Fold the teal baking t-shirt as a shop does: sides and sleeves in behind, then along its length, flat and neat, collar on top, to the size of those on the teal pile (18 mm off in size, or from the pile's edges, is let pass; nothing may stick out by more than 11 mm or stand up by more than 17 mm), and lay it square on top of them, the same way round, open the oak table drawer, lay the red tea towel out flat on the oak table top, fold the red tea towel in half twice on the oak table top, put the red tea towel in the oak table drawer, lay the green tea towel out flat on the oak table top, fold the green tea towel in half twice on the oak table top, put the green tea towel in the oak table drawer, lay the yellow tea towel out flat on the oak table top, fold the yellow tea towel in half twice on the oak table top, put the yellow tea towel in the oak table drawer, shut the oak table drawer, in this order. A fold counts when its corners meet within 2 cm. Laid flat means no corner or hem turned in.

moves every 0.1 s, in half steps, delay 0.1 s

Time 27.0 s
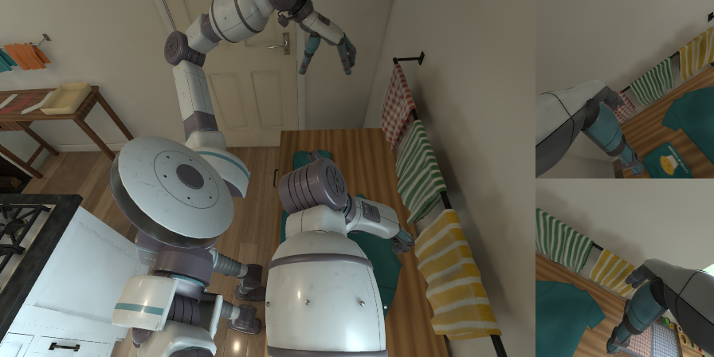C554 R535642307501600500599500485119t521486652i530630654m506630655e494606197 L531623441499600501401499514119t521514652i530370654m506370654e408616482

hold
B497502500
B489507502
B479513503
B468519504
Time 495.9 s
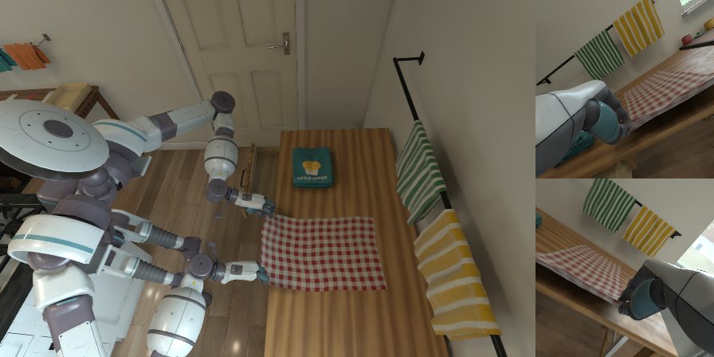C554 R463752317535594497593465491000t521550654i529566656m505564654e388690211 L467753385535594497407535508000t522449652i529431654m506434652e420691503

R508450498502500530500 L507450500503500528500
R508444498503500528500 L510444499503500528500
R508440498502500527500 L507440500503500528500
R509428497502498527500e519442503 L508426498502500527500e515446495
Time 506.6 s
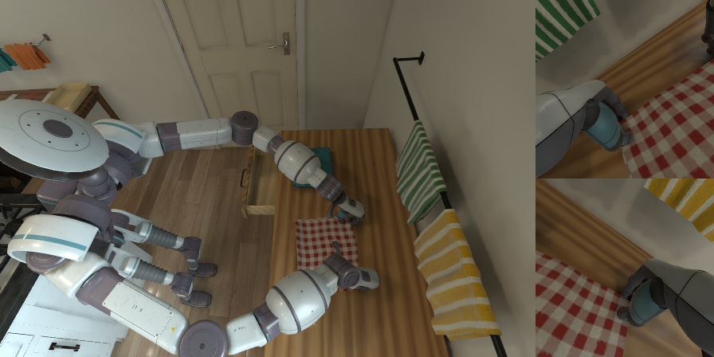C554 R554771312491600501599509491016t521541653i530577654m506577654e434691259 L555773380490599501401490509023t521464653i530421654m506420654e450692457

Rt500490500i500513500m500514500 L503500502500500493500t500509500i500491500m500491500
Rt500489500i500516500m500516500 L501500498
Ri500513500m500513500
Ri500509500
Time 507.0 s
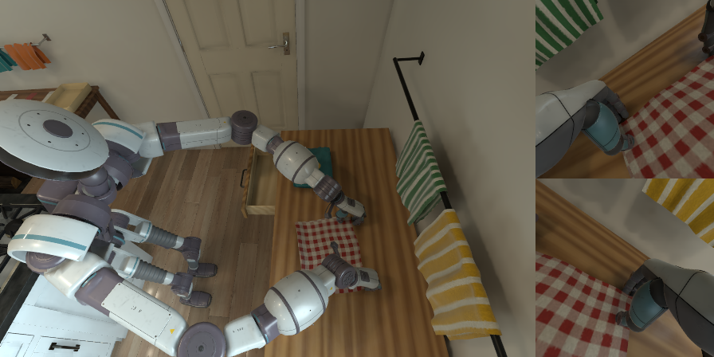C554 R555771312495600501599506491042t521530653i530591654m506592654e433691257 L555773380494600501401494509041t521472653i530411654m506411654e450692459

hold
Ri500501500m500501501
Ri500499501m500499501
Ri500498501m500497501
Ri500497501m500496501
Ri500496500m500495501
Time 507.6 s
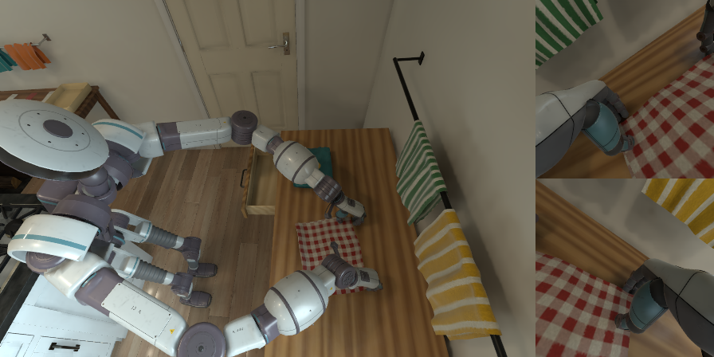C554 R555770312495600501599505491047t521527653i530595655m506595654e433690257 L555773380494600501401494509042t521473653i530411654m506411654e450692458

Ri500495500m500496501
Ri500495499m500496500
Ri500497500
Rm499498500
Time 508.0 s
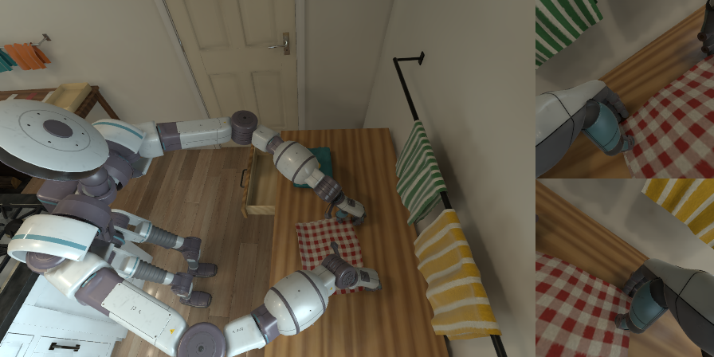C554 R555770312495600501599505491042t521527653i530589655m506589654e433691257 L555773380494600501401494509042t521473653i530411654m506411654e450692458

hold
R500500500500500500500
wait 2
Rm501500500
R500502500t500499500i500501500m501502500
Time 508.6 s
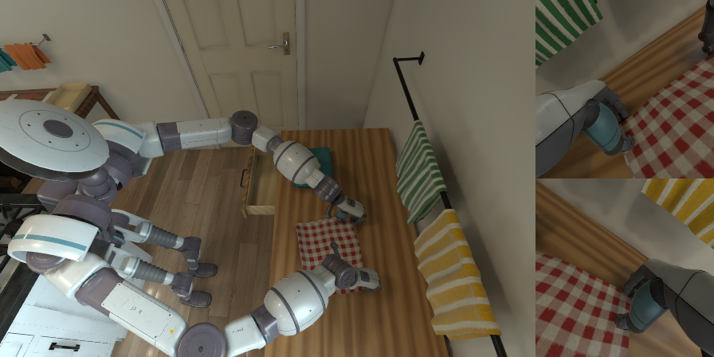C554 R555770312495600501599505491041t521527653i530589655m505588655e433690257 L555773380494600501401494509042t521473653i530411654m506411654e450692458

R500504500499500497500t500498500i500502500
R497506501500500493500t500499500i500501500
R497506501499500490500t500498500i500504500m500504501
R498504499499500490500i500503500
R500504500t501495500i500505500m500507500
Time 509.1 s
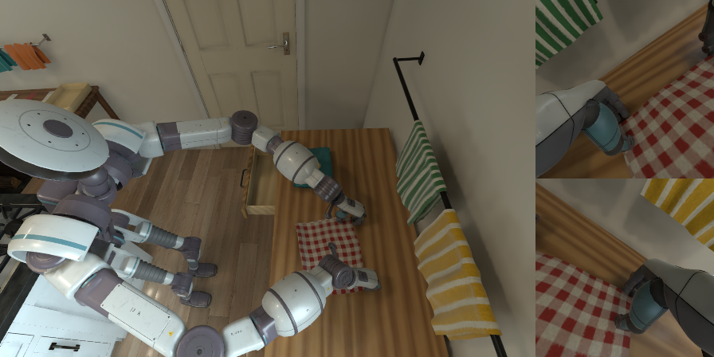C554 R555771312500600500600500491044t521526653i530590655m506590654e432691255 L555773380494600501401494509042t521473653i530411654m506411654e450692458

R503504499501500498500t501497500i500500499m500503500
R504504500t501494500i500503500m500503500
R506504499i500501500m500499500
R506504499t501492500i500505500m500503499
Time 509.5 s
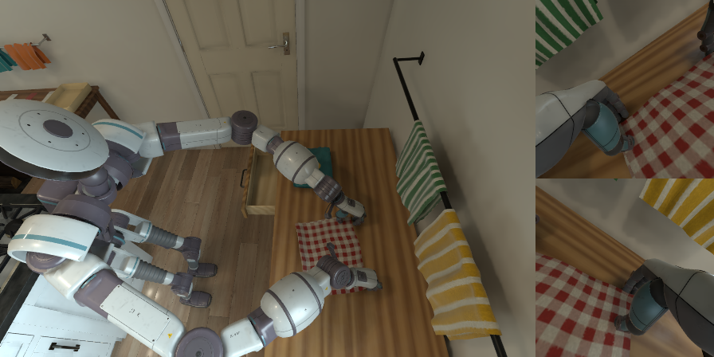C554 R555771312502600500600498491052t521522653i530594655m506596655e432692255 L555773380494600501401494509042t521473653i530411654m506411654e450692458

R508504498t501494501i500501500m500501500
R508502498499500497500t501491500i500504500m500504500
R508502498t501489500i500506500m500506500
R506504499t501490500m500506500
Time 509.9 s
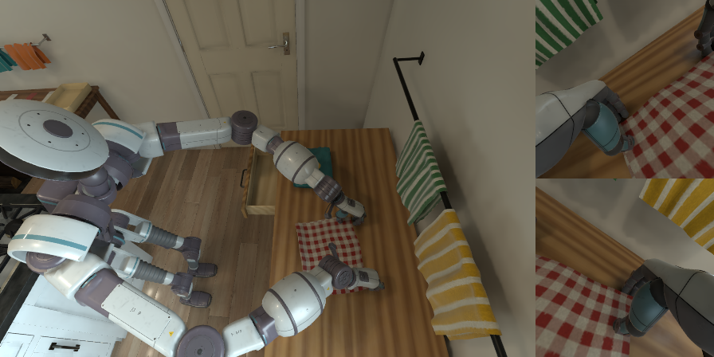C554 R557771312502600500600498491060t521516653i530597655m506597655e432692256 L555773380494600501401494509042t521473653i530411654m506411654e450692458

Rt501492500
hold
Rt501498500
hold
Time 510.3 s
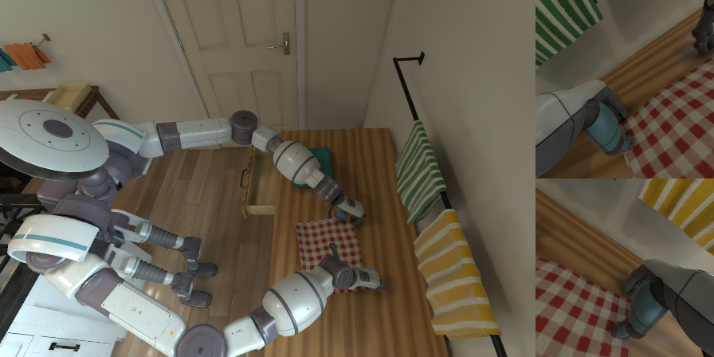C554 R558771312503600500600497491075t522508653i530603654m506603655e432692256 L555773380494600501401494509042t521473653i530411654m506411654e450692458

R498500499t500501500 L500498500t500502500i500498500m500498500
R498486499t500502500 L500486500t500503500
R495470497 L498470499t500502500
R489454495t500502500i500499500e494474477 L494460498499500497500t500504500i500496500m500496500
R478452490t500506500i500496500m500498500e487472468 L491460496499504497500t501502500i500498500m500498500
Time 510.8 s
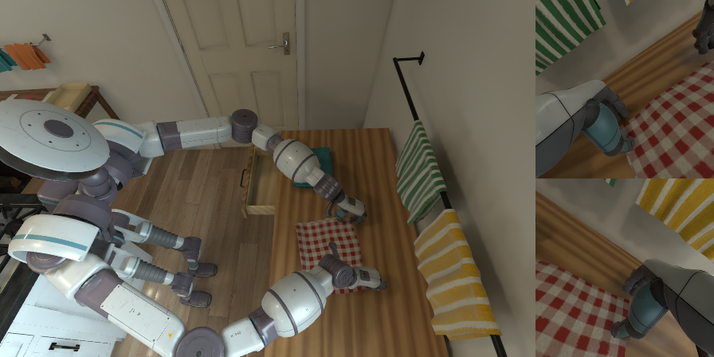C554 R557766311503600500600497491073t522509653i530603654m506603655e432691255 L555769379495600501401495509046t521475653i530409654m506409654e450691459

R467458481499500497500t499502500i500499500e479476455 L485472493501510498500t501505500i500495500m500496500
R457468470t499504500i500499500m500498500 L484486487500516500500t500502500i500499500m500499500
R447478461501500498500t500504500i500497500m500498500 L482496479500520500500t500505500i500496500m500496500
R439478454501500498500t500509500i500494500m500497500 L483494475498520499500t500501500i500499500m500499500
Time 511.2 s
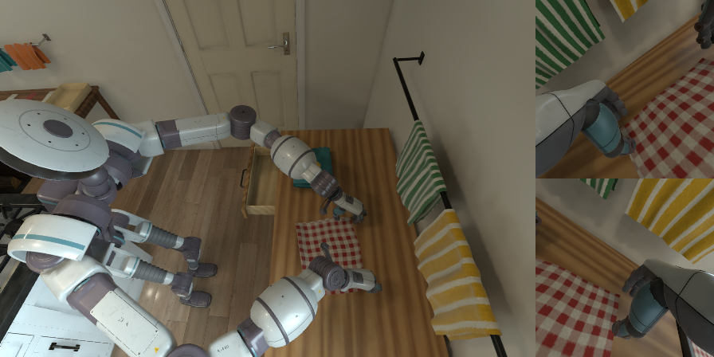C554 R549758307505600500599495491067t521513653i530601654m506601655e427686245 L552764378496600501402496518054t521479653i530405654m506405655e449689463

R433482452501500498500t500502500i500499500m500498500 L478494472498520499500t500504500i500496500m500495500
R429486455501500498500t500503500i500498500m500498500e444488435 L476496470500520500500t500501500i500499500m500499500
R429492462499500497500t500499500i500501500e445486441 L474496467500520500500t500504500i500496500m500496500
R431496470499500497500t500501500i500499500m500498500 L473498464500520500500t500501500i500499500m500499500
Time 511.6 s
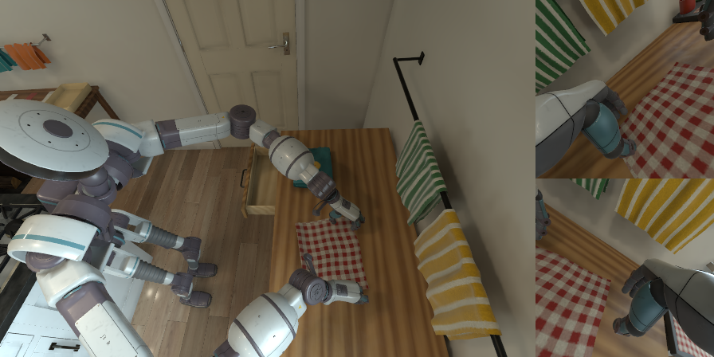C554 R535754297508600500599492491059t522518653i530597655m506599655e415684230 L547763371497600501405497532060t521482653i530402654m506401655e448688464

R431502477499500497500t500502500i500498500 L475500465500520500500t500504500i500496500m500496500e501496498
R434500484500500496500t500506500i500495500m500498500 L474498462497520501500t500501500i500499500m500499500e501496498
R433500486500500493500t500502500i500499500m500498500 L473498464497520501500t500504500i500496500m500496500e503498495
R430500486500500493500t500505500i500497500m500497500 L475502465500520500500t500501500i500499500m500499500
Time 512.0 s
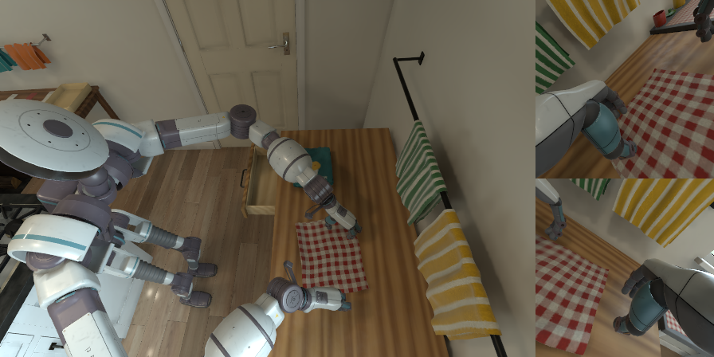C554 R518754292514599499599486491053t522522653i530594655m506596655e400683217 L541763362498600501412497548066t521485653i530399654m506398655e449688463

R428500490500500493500t499500500i500500501m500499500 L476504463500520500500t500504500i500496500m500496500
R427502491500500493500t500502500i500498500m500499500 L474508462499520502500t500501500i500499500m500499500
R426502493500500493500t500507499i500494499m500497499e447498468 L474512462499520502500t500504500i500496500m500496500
R427500496500500493500t500502500i500498500m500497500e447498471 L474514462500518500500t500501500i500499500m500499500
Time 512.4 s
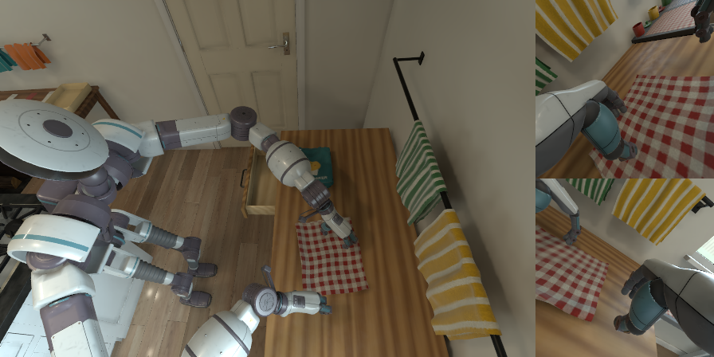C554 R505754290519598499598481491050t521523653i530593655m506595655e391685211 L536764355498600502420497559072t521488653i530396654m506396655e449689461

R431500501499500494500t500503500i500497500m500498500e454498475 L475516465500518500500t500504500i500496500m500496500
R438502503499500494500t500498500i500501500 L480514468499516502500t500501500i500499500m500499500
R456502502t500499500m500499500 L485512476499512502500t500504500i500496500m500497500
R470502502499500497500 L489508484500508500500t500507500i500494500m500494500
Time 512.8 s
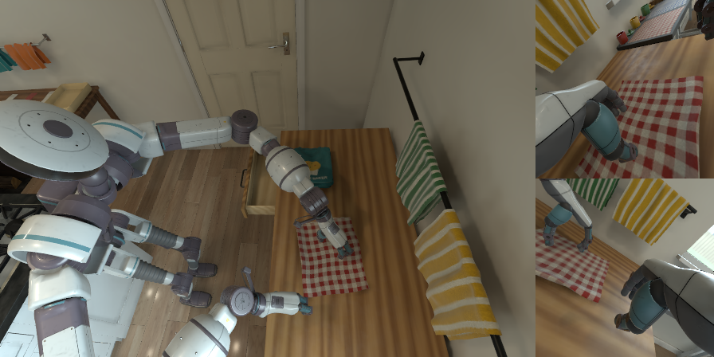C554 R491754290525597498596475491044t522526653i530590654m506592654e380684206 L531767348498600502428497569077t521490653i530393655m506393655e450691458

R484502502 L495504492t500510500i500491500m500491500
Lt500511500i500490500m500489500
Lt500511500i500490500m500490500
Lm500493500
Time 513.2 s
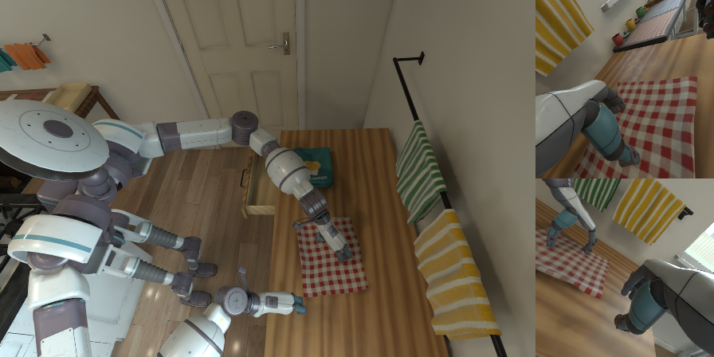C554 R488754290526597498596474491045t521526653i530590654m506591654e377685205 L530767346498600502429497571100t521502653i530382655m506382655e450692457

hold
L500504500t501500500m500499500
L500510500i500501500m500501500
L500514500t500498500m501500500e499504497
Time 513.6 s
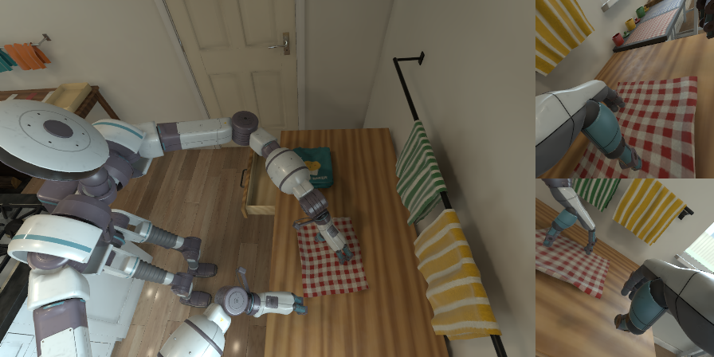C554 R488754290526597498596474491045t521526653i530590654m506591654e378685205 L530768346498600502429497571110t521507653i530377655m506377655e450692457

L500516500t500494501i499504501m500502500e499502497
L500516500t500498500i500502500m500502500e499504497
L498518499t500496501i500503500m500501500e499508497
L500516500t500501500i500499500m500501500e499508497
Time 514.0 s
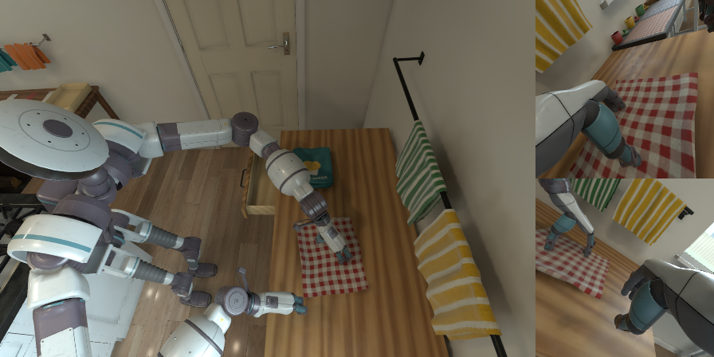C554 R488754290526597498596474491045t521526653i530590654m506591654e378685205 L530772346498600502429497571103t522503654i530381655m506379655e450693456

Li500499500e500502500
L500502500
hold
hold
hold
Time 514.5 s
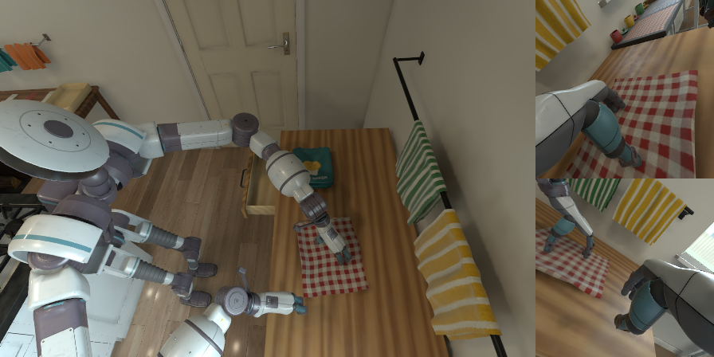C554 R488754290526597498596474491045t521526653i530590654m506591654e378685205 L530773346498600502429497571104t522504654i530380655m506379655e450693456

L500502500
L500504500
L500504500
L500504500
L500506500
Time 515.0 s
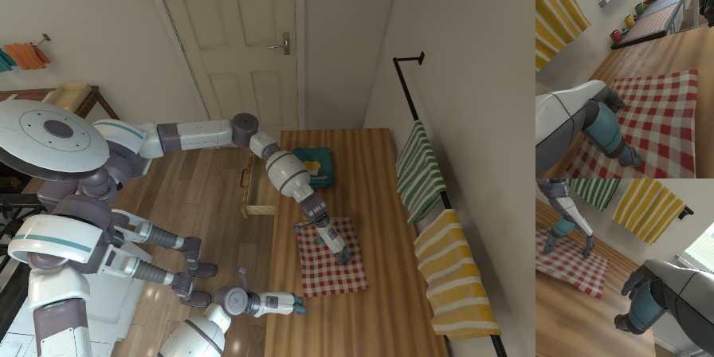C554 R488754290526597498596474491045t521526653i530590654m506591654e378685205 L530773346498600502429497571104t521504654i530380655m506379655e450694456

hold
hold
L499506502500498500500
L499504502500494500500
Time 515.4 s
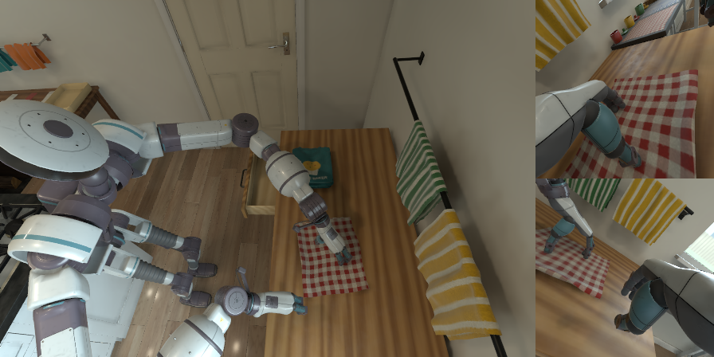C554 R488754290526597498596474491045t521526653i530590654m506591654e378685205 L530774346499600501429498571103t521504654i530380655m506380654e450694456

L499504502501486503500
L497504501501480503500
L494506501502476501500
L496506502502474501500
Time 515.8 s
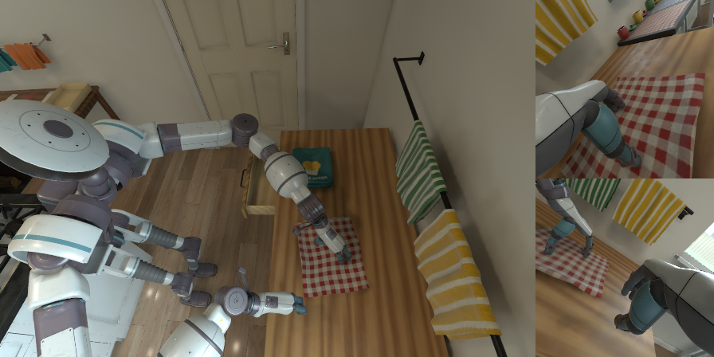C554 R488754290526597498596474491045t521526653i530590654m506591654e378685205 L530774346498600501422498562104t522504654i530380655m506379654e450695456

L496504502502472501500
L496504502502472501500m499502501
L498504503502474501500
L496504502502474501500
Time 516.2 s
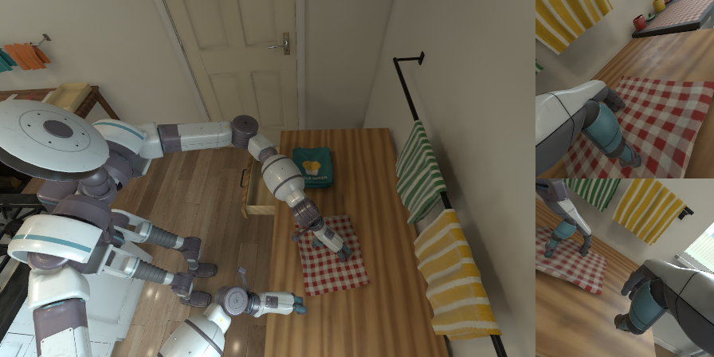C554 R488754290526597498596474491045t521526653i530590654m506591654e378685205 L529773346498600500410499544104t522504654i530380655m506379655e449697456

L497506501502474501500m499502500
L497506501502480501500
L497504501502486504500m499502500
hold
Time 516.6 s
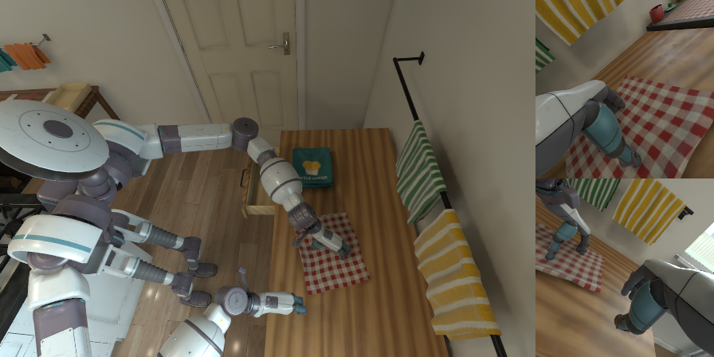C554 R488754290526597498596474491045t521526653i530590654m506591654e378685205 L528774346499600500405499531104t522504654i530380655m506379654e449699454

hold
hold
L499504502500500500500m500503501
L499506502499500497500
L499506502500500496500
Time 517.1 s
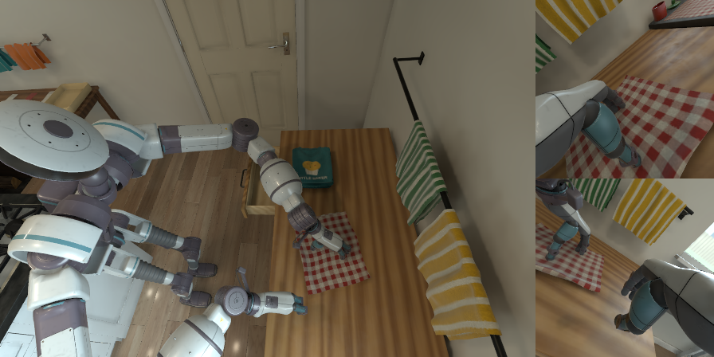C554 R488754290526597498596474491045t521526653i530590654m506591654e378685205 L528774346499600500404498530104t522504654i530380655m505379654e449699454

L499506502499500497500m500502500
hold
hold
L500506500
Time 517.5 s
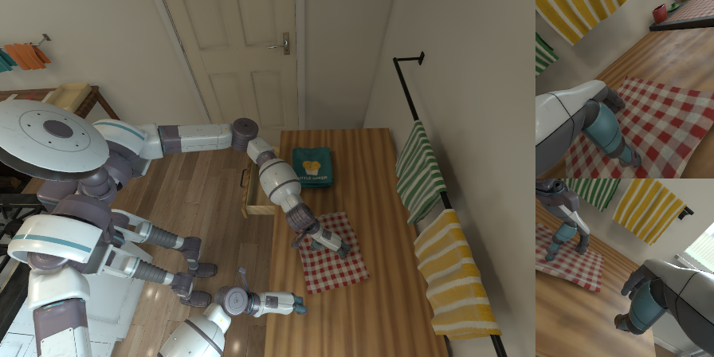C554 R488754290526597498596474491045t521526653i530590654m506591654e378685205 L528774346501600500404501530103t522504654i530380655m505381655e449700455

hold
Lt499501499
Lm501500500
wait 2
L500506500m500499500
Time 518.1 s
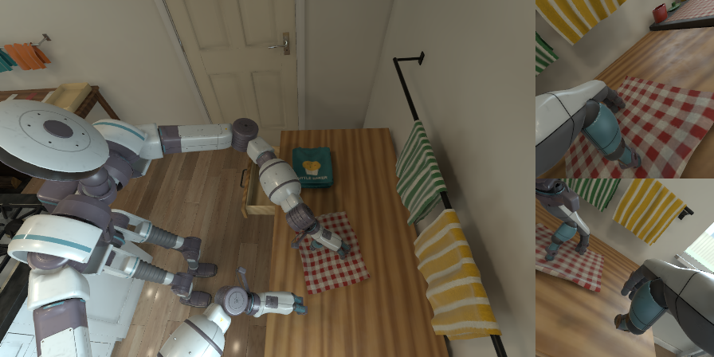C554 R488754290526597498596474491045t521526653i530590654m506591654e378685205 L528774346501600500404501529104t521505653i530380655m506380654e449700455

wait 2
L499508502500494500500
L496508502500488500500
L493508503502480501500t501500501
L491508503502474501500
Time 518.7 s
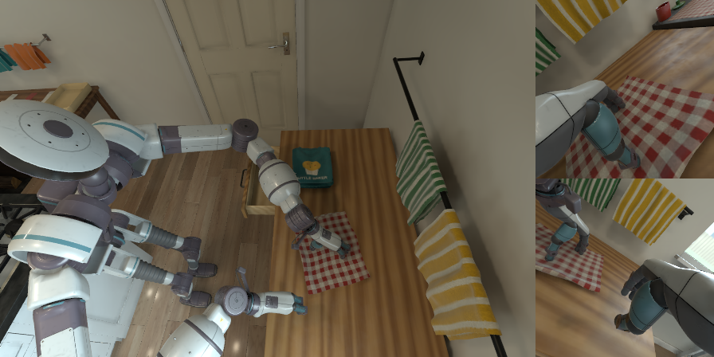C554 R488754290526597498596474491045t521526653i530590654m506591654e378685205 L528774347501600500403501524105t520504653i530380655m506379654e449701454

L490508505500470500500
L490508505500468500500
L489510502500468500500t503501500
L489510502500468500500t503502500i500499500
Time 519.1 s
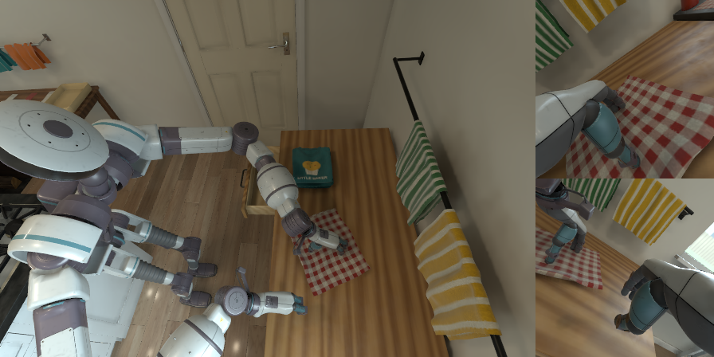C554 R488754290526597498596474491045t521526653i530590654m506591654e378685205 L526774348501600500400501505104t519504653i530380655m506379654e449703452

L489508502502468501500t502497500i500502500m500502500
L490508505502468501500t502493502i500504501m500504501
L489510502502470501500t501489502i500507501m499505501
L489510502502470501500t502492501i500504500
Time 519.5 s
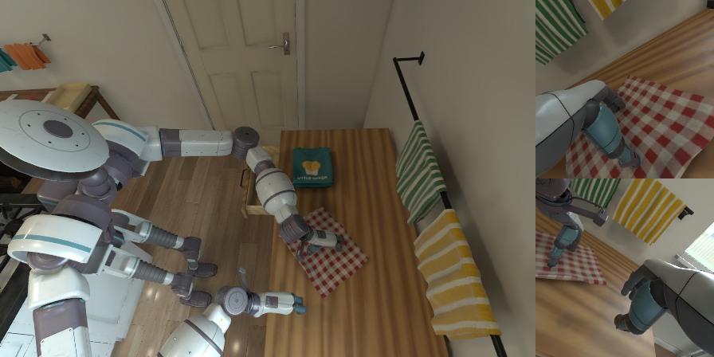C554 R488754290526597498596474491045t521526653i530590654m506591654e378685205 L524774348500600500402500482102t520503654i530382655m507379654e449706448

L491510503501472498500i500503500
L493510503501476498500t503498500
L496510500502486501500t503499500m500502500
L498510499t503501500i500499500
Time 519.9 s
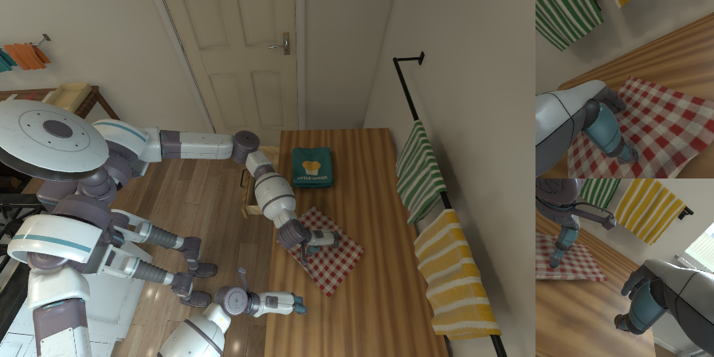C554 R488754290526597498596474491045t521526653i530590654m506591654e378685205 L522774349501600500407501463092t519496654i530386656m506383655e449708444

Lt503503500i500498500
Li500498499m500501500
Lt502503499i500498499
hold
hold
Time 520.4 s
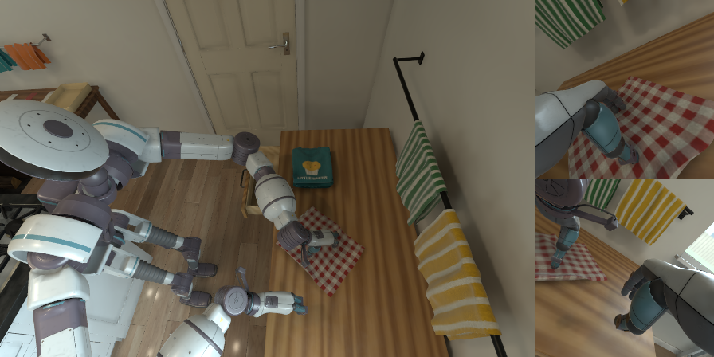C554 R488754290526597498596474491045t521526653i530590654m506591654e378685205 L522774349500600501408500462095t520499654i530384655m506383654e449709442

L498506499i500501500m500502500
L497506501500496500500i500501500
L493508500500492500500t501503500i500498500m500499500
L488508500500486500500i500497500
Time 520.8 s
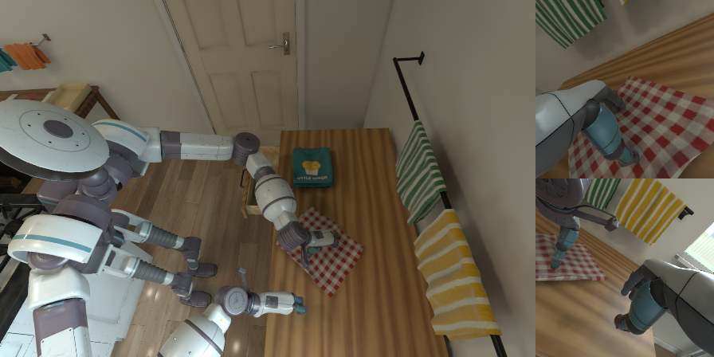C554 R488754290526597498596474491045t521526653i530590654m506591654e378685205 L522774349500600501408501460095t520499653i530384655m506383654e449709442

L484508499500478500500t501507500i500493500m499494500
L482508498500474500500t502503500i500498500m499499501
L482508498500474500500t502506500i500497500m499496501
L481508500500474500500t502508499i500495500m499494501
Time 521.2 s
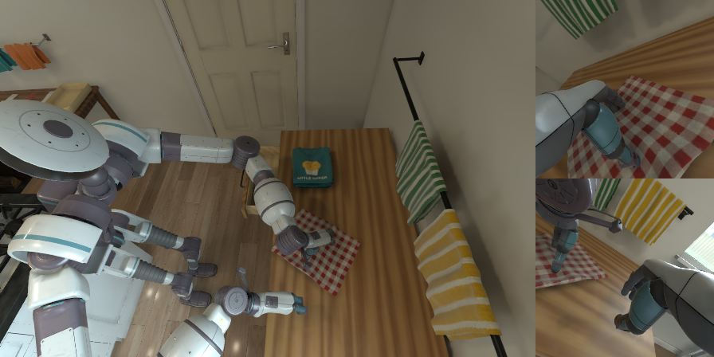C554 R488754290526597498596474491045t521526653i530590654m506591654e378685205 L519774349501600500416501446105t520504653i530379655m506378654e448711439

L480508501502474501500t502509499
L481508500501474503500t502508498m499495500
L481508500501474503500
L481508500501476503500
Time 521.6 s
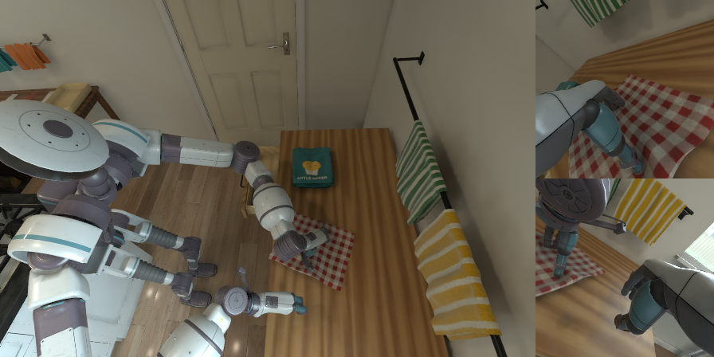C554 R488754290526597498596474491045t521526653i530590654m506591654e378685205 L515774349501600501427501431119t522513652i530373655m506371654e448714435

L479508499499476502500t499498501m499502501
L481508500499474502500t499497501m499503501
L481508500499474502500m499505501
L482508498499476502500t499498501m499506501
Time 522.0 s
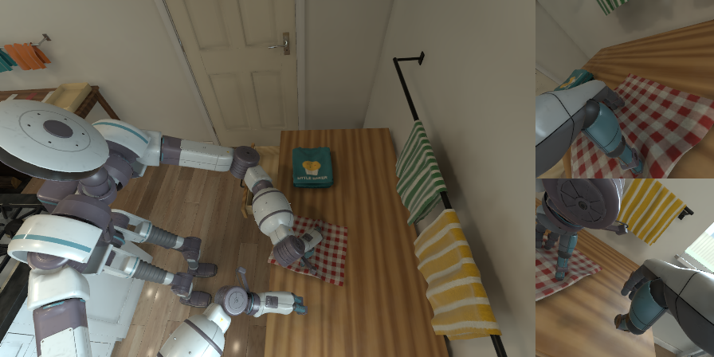C554 R488754290526597498596474491045t521526653i530590654m506591654e378685205 L511774349501600501443501418119t521511653i530373655m506369654e447718429

L484508499501480503500t500498500
L490508501501486503500m499506501
Lm500502501
Lt500495502i500502501
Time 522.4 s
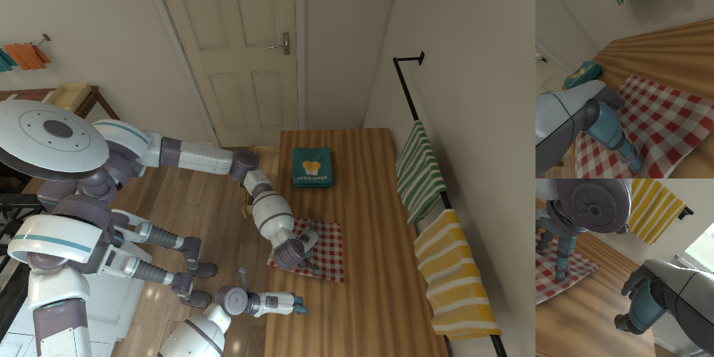C554 R488754290526597498596474491045t521526653i530590654m506591654e378685205 L509774349501600501451502413116t521510653i530373655m506372654e446719427

L498508499t500491503i500505502m500503501
Lt500490503i500505502
R501500503 L499498502m500504500e512474510
R497502508 L499476502499504502500t501491502i500503501m500504500e520454517
